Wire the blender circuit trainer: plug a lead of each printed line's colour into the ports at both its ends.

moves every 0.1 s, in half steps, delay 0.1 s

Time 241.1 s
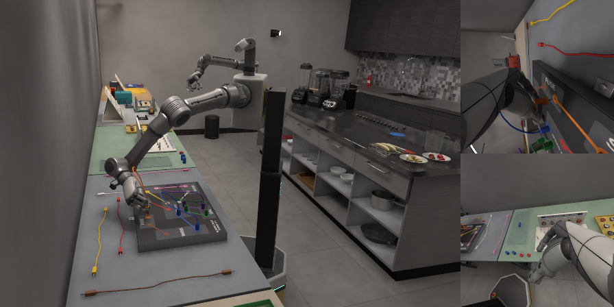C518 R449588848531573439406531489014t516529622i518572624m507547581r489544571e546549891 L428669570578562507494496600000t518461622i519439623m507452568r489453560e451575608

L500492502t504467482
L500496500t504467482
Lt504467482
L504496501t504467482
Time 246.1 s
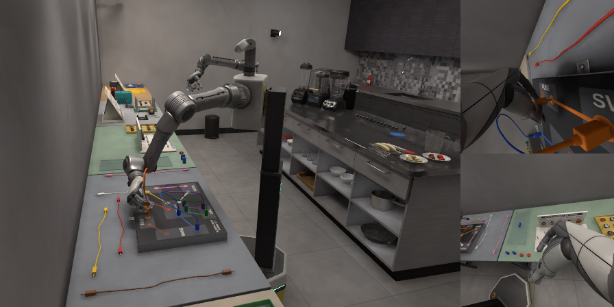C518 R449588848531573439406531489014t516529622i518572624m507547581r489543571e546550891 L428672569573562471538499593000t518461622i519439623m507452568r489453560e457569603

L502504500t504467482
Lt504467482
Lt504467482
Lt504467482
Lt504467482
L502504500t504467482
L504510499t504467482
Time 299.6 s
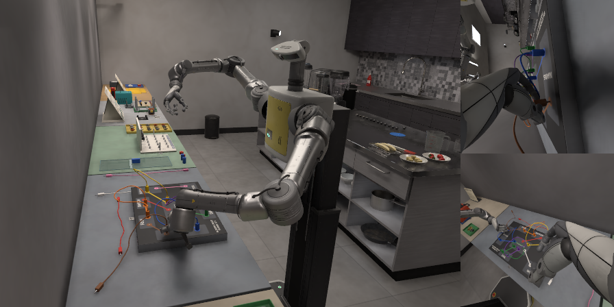C518 R447589666557573461422531445014t516529622i518572624m507547580r489544571e513537746 L450673540430560539456507411001t518461622i519439624m507451567r489453560e546607469

L502520500t504467482
L500522500t504467482
L500524500t504467482
L502528498t504467482
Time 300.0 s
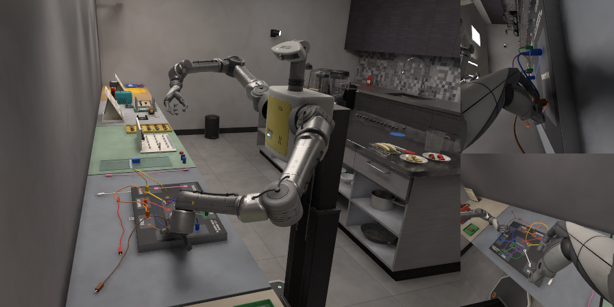C518 R448589666556573461422531445014t516529622i518572624m507547580r489544571e513537746 L450675541430560539455507411001t518461622i519438624m507451567r489453560e546609470

L500522500t504467482
Lt504467483
Lt504467483
Lt504467483
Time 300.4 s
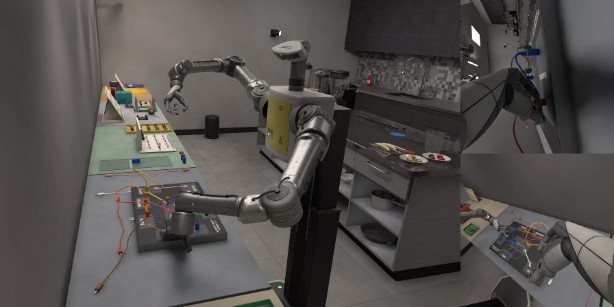C518 R448589666556573461422531445014t516529622i518572624m507547580r489544571e513537746 L450676541430560539455507411001t518461621i519438623m507451567r489453560e545610471

Lt504467483
L502516498t504468483e495500503
L502506498t504468483
L503498496t504467483
L505494497t504468483
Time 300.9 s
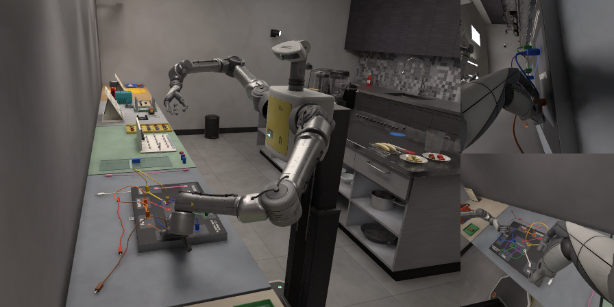C518 R448589666556573461422531445014t516529622i518572624m507547580r489544571e513537746 L450676541430560539456507411001t518461621i519438623m507451567r489453560e545609471

Lt504468483
L504500499t504468482
Lt504468482
L502502498t504468482
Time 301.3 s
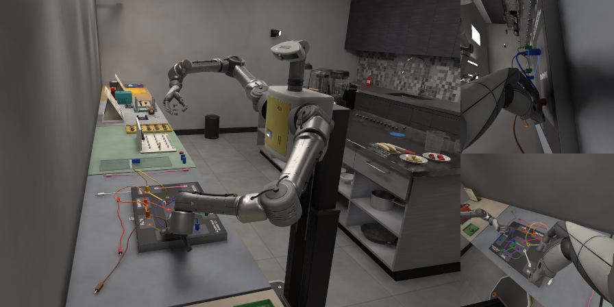C518 R447589666557573461422531445014t516529622i518572624m507547580r489544571e514537746 L450676540431560539456507411000t518461622i519438624m507451567r489453560e545608470

Lt504468482
Lt504468482
Lt504468482
L502498498t504468482
Lt504468482
Lt504468482
Lt504468482
Lt504468482
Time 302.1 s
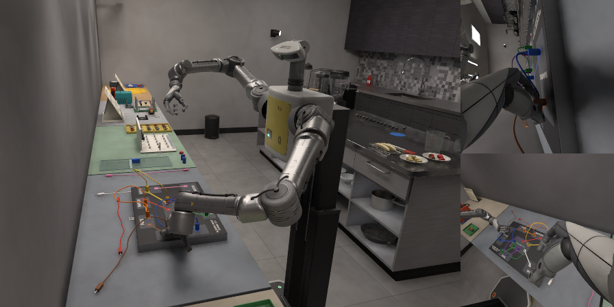C518 R447589666557573461423531445014t516529622i518572624m507547580r489544571e513537746 L450676540431560539456507411000t518461622i519438624m507451567r489453560e545608470

Lt504468482
Lt504468482
Lt504468482
Rt500498500i500502500 Lt504469483i507532477m500501501r500501501
R499500496500502500500t500497500i500503500 L502500498t502479490i505522486m500501504r500502503
R493504493500504500500 L504502499t500497498i501504496m500501506r500503507
R488508490500506502500 Lt499509500i499491500m500502509r500502506
R482508487499506504500 Lt498511500i498489500m500501506r500501506
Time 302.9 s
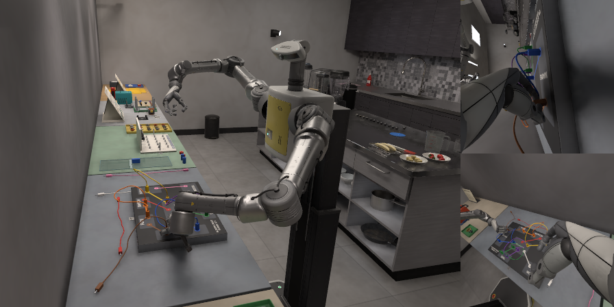C518 R446589665556573460422531446018t516527622i518575624m507547580r489544571e513537746 L450676540430560539456507411001t518462622i519438623m507452572r489456564e545609470

R479510482499506504500 L503502496t498511501i498488501r500501506
R475512481499508504500 L507496497t499505500i499495500m500500504
R469516478497510504500 L520480491t500501500i500499500
R465518477497512504500 L531460483t500499500i500502500
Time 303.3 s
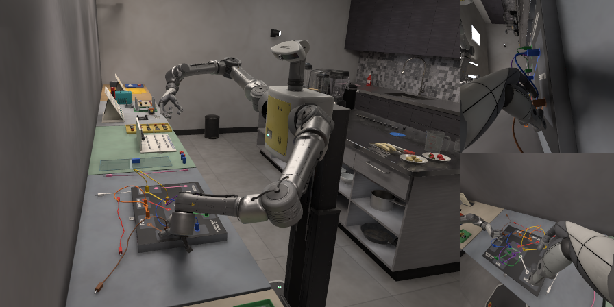C518 R440592662552574457418528450018t516526622i517575624m507547580r489544571e509539745 L451676540431560539456507411016t516472622i517426623m507453578r489457571e546609470

R464520475499514506500 L541434477
R462520473499514506500 L545410476e538436460
R463520471499514506500 L536388480t500499500e531418461
R460520472499516508500 L525378486500500500500e524416468
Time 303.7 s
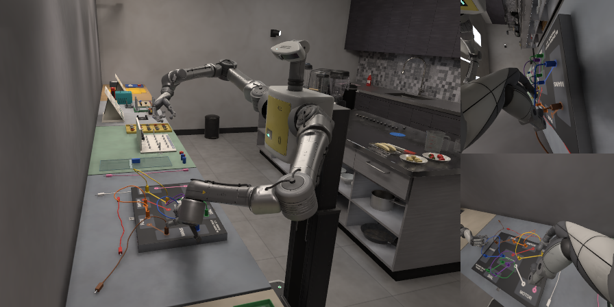C518 R431597656546574451413525458018t516526622i517575624m507547580r489544571e503542743 L459660535430560539456506410014t516472622i518428624m507453580r489457571e554599463

R458520472499516508500 L514376490498496498500e514414476
R460522474499516508500 L510384492496490491500
R460520474499518508500 L508398489489480484500
R462520473499518508500 L507416481486470477500
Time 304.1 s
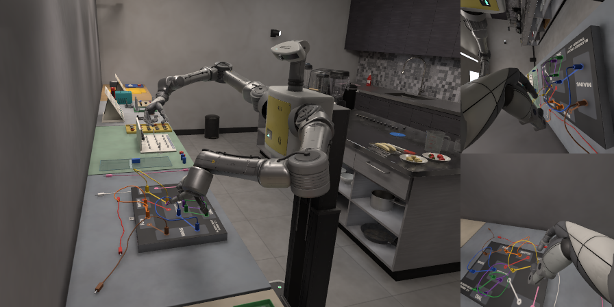C518 R420602649535576445407520469018t516526622i517575624m507547580r489544571e496546740 L462634532431566530464504407014t516471622i518428624m507453580r489457571e559574456

R464520475499516508500 L510438465487462473500
R464518475499516508500 L515458450487460471500
R466518476499516508500 L515468440488456467500e516428503
R468516476501514506500 L516472436490454464500
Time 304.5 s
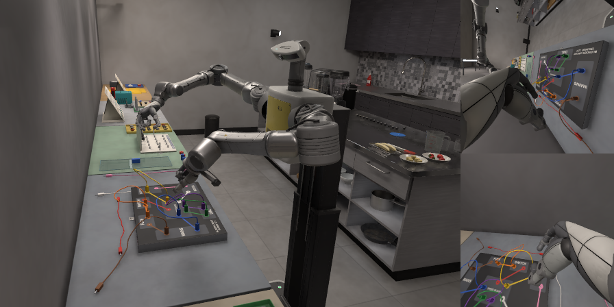C518 R413606645526577441404516478018t516526622i517575624m507547580r489544571e492549738 L464625523440580507488500401014t516471622i518428624m507453580r489457571e562559456

R469516478501514506500e471512481 L513464439493450460500
R471516479499514506500 L510456443495448459500
R471516479499514506500 L508446447500446457500
R471516481499514506500 L507444450504446458500
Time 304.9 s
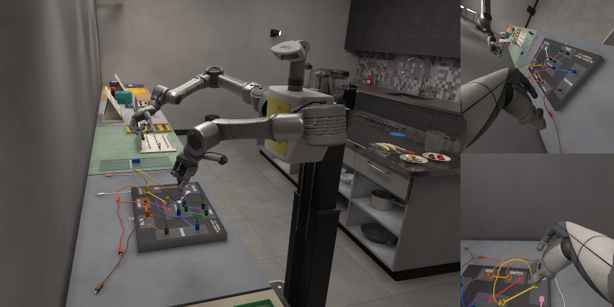C518 R405610640518577439402513487018t516526622i517575624m507547580r489544571e487551735 L467617509467593486524494403014t516471622i518428624m507453580r489457571e565547457

R469516480501512506500 L505442450506446458500
R467516480501512506500 L507442450509446459500
R464516475501514506500 L507442450513446462500
R462520473501516506500 L507442448517444462500e486476510
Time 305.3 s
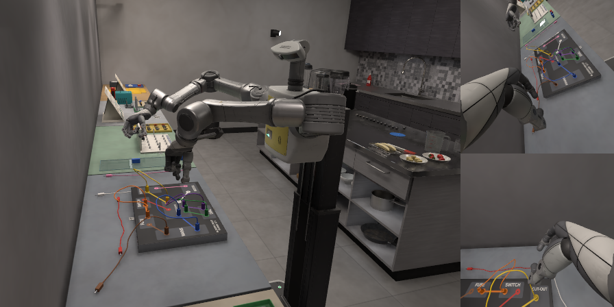C518 R398614635509578438400509496018t516526622i517575624m507547580r489544571e482557731 L470606499503599486557487419014t516471622i518428624m507453580r489457571e564541458

R462520473501516508500 L508440447521444465500e490478508
R462520473501514508500 L512440447524444468500e499482506
R464520475499512506500 L525446452526442470500
R466518476499512504500 L544454457530442471500
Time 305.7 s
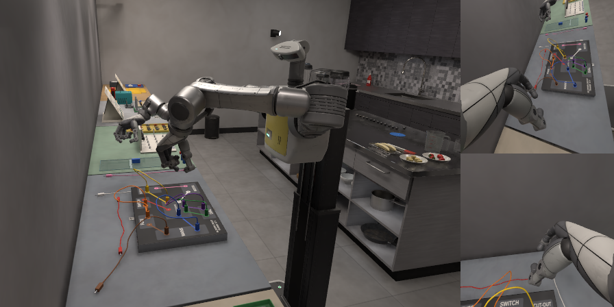C518 R387619629499579438400504508018t516526622i517575624m507547580r489544571e474567724 L473592487531594513584479450014t516471622i518428624m507453580r489457571e566536459

R469516478501512504500 L572466472531442475500
R473512481501510506500 L592482488533442477500
R479510484501508504500 L601496504532444481500
R484508487501506504500 L597504513531450487500
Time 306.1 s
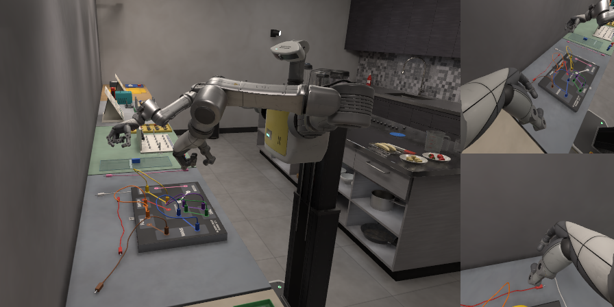C518 R381622625493579439401502514018t516526622i517575624m507547580r489544571e471572719 L488587485534583544594473479014t516471622i518428624m507453580r489457571e580535458

R485506491500506502500 L578508516524464492500
R489506496500504502500 L556508514516476493500
R492504499 L529506509507488495500
L508502503502496498500
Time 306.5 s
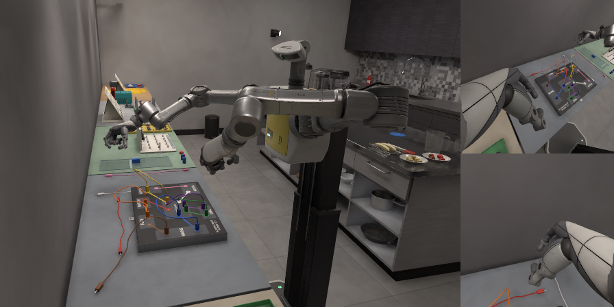C518 R378624623490579440402500517018t516526622i517575624m507547580r489544571e468576716 L503589488525573563595469498014t516471622i518428624m507453580r489457571e601536460

hold
L502498502
hold
hold
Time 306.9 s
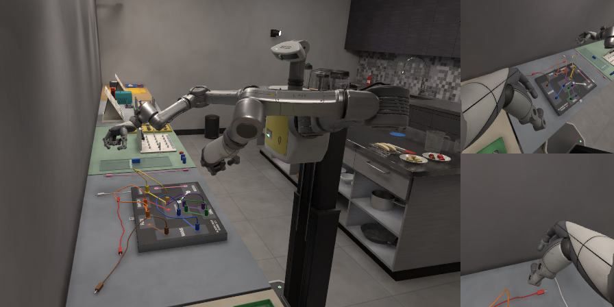C518 R378624623490579440402500517018t516526622i517575624m507547580r489544571e468576716 L502589488525573564595469499014t516471622i518428624m507453580r489457571e602536460

L503496505
R502498502
hold
hold
L504498503 B500502500
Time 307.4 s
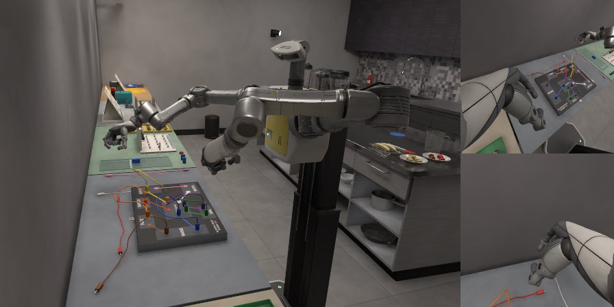C518 R378624623490579440402500517018t516526622i517575624m507547580r489544571e468576716 L503588489525573564595469499014t516471622i518428624m507453580r489457571e602536460

B500507500
B500515500
R505496497 B500523501
B500532501
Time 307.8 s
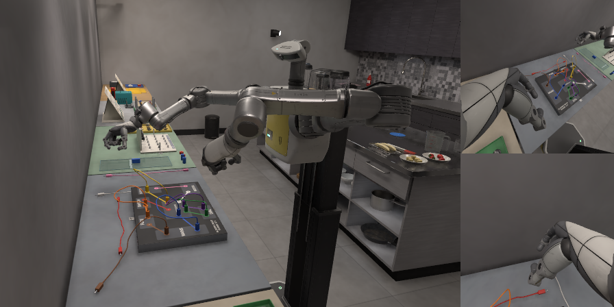C518 R379624620490579439402500517018t516526622i517575624m507547580r489544571e470576710 L504588486525573564595469499014t516471622i518428624m507453580r489457571e604536455

B500539501
B500545501
B500551502
B500556502
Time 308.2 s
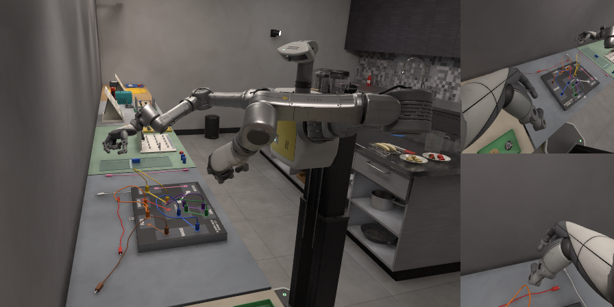C518 R383624604490579440401500517018t516526622i517575624m507547580r489544571e474576697 L509588471524573564595469499014t516471622i518428624m507453580r489457571e609536443

B500561502
B500565502
B500567502
B500568502
